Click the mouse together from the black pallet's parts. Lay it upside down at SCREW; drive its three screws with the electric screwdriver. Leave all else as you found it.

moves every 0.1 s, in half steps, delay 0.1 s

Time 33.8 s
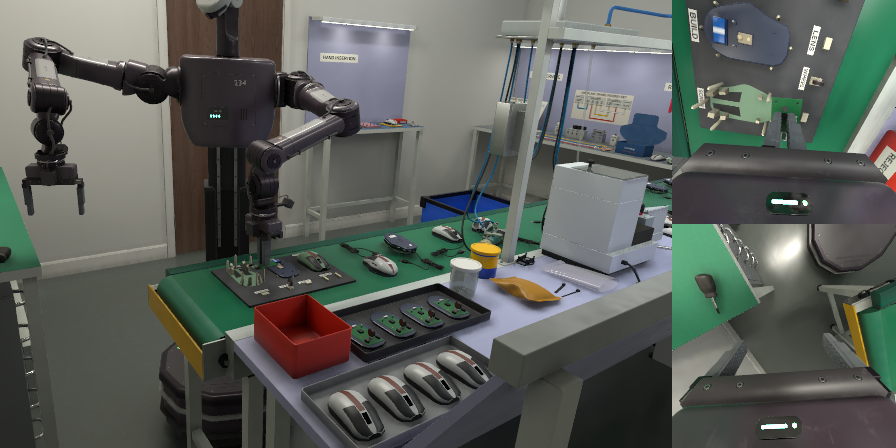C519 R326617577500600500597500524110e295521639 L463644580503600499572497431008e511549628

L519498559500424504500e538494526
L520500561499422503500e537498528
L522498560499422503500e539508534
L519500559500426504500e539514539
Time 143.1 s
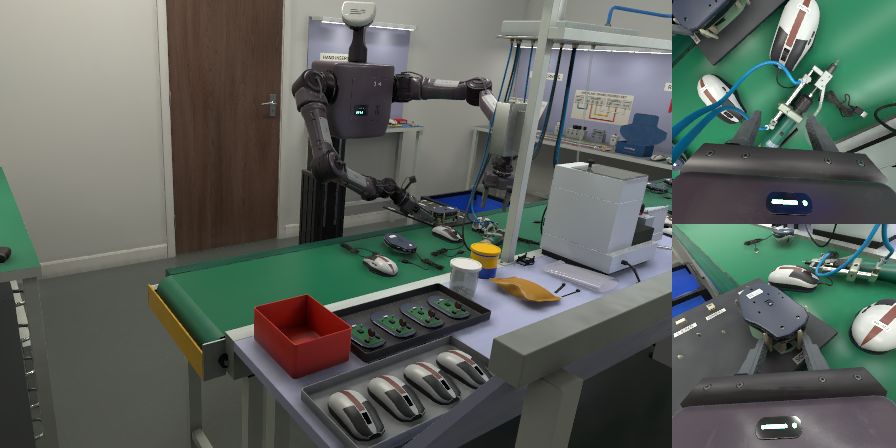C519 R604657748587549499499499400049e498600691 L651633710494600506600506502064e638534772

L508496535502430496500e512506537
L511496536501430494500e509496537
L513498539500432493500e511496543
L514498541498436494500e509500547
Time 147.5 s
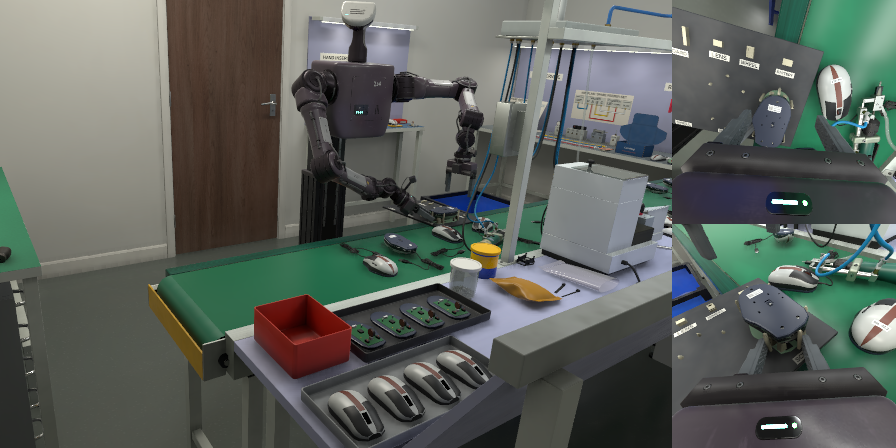C519 R604657748587549499499499400049e498600691 L628635759501600499565498424092e635537827

L485538507500518500500
L495546503
L498540501
L499526498
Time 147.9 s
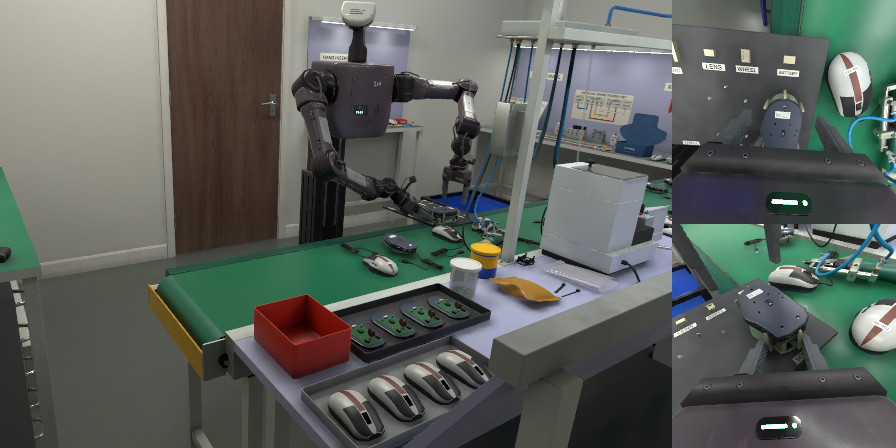C519 R604657748587549499499499400049e498600691 L626643760501600499559499419092e636539826

L497512499
hold
hold
hold
L497502499
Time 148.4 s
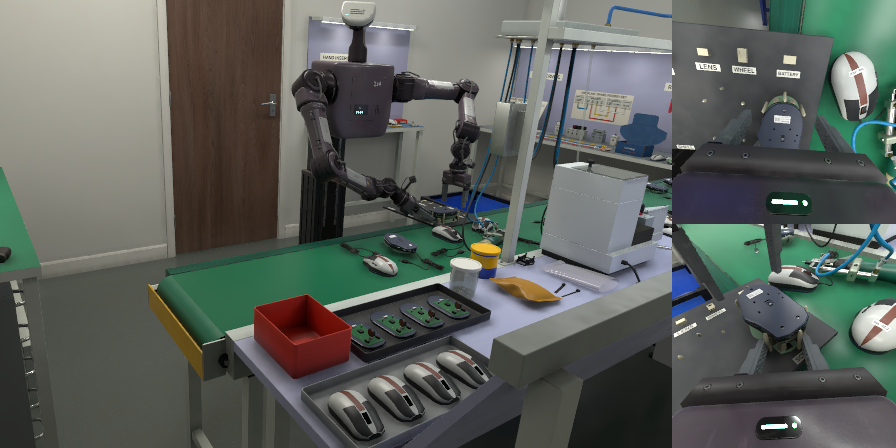C519 R604657748587549499499499400049e498600691 L626645760501600498559498419092e637540824

L497508499
L498516501
L498524501
L497530499499500498500
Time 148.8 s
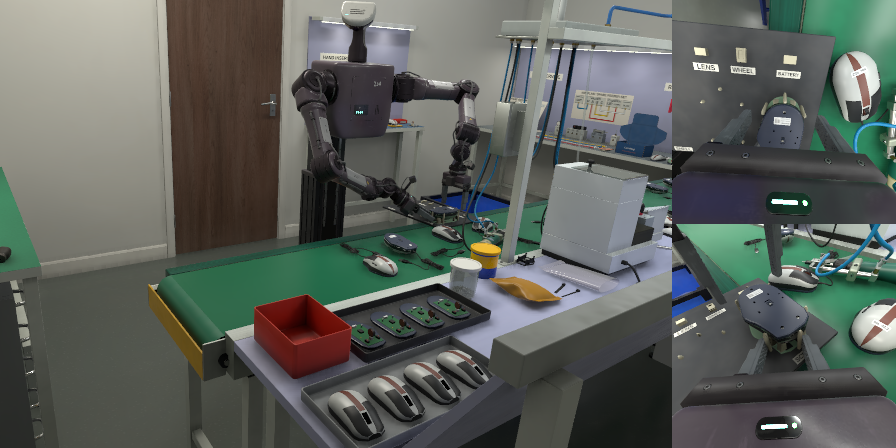C519 R604657748587549499499499400049e498600691 L626648760501600499559499419092e637540823

L497534499
L497534499
L497530499
L497518499
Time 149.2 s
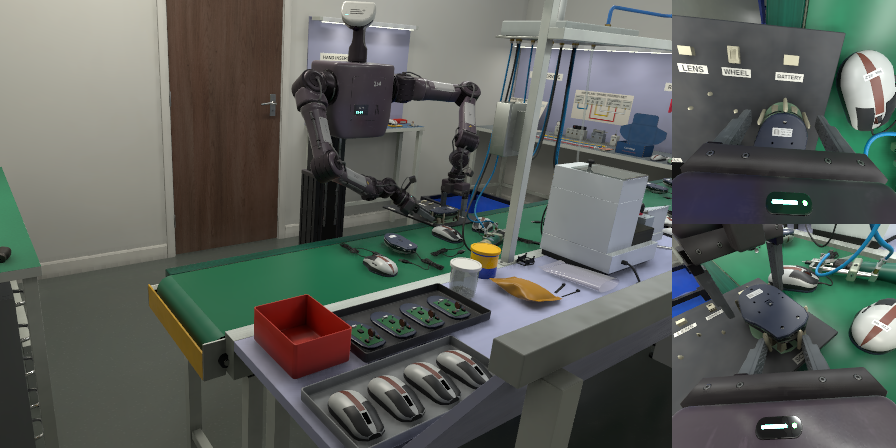C519 R604657748587549499499499400049e498600691 L626655760501600498559498419092e638542820

L499508498
hold
L496500500
L498500501500500500460
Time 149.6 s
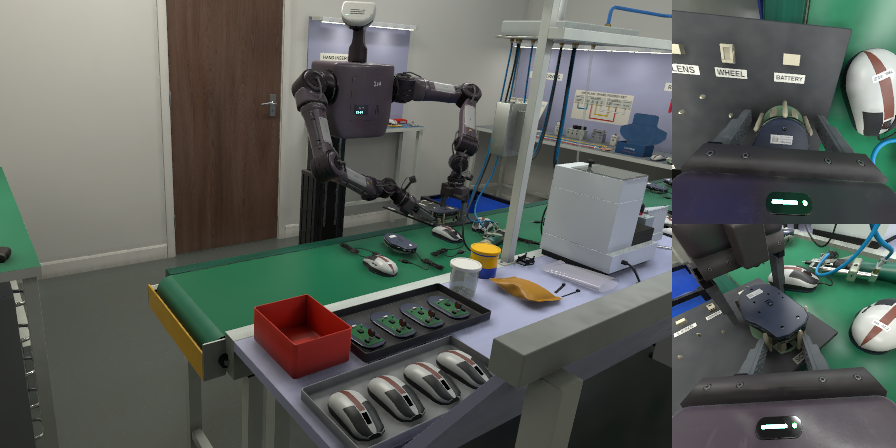C519 R604657748587549499499499400049e498600691 L626658760501600498559498419092e638543818

L498498501500500500460
L497498499500500500460
L497498499
L497498499500500500460
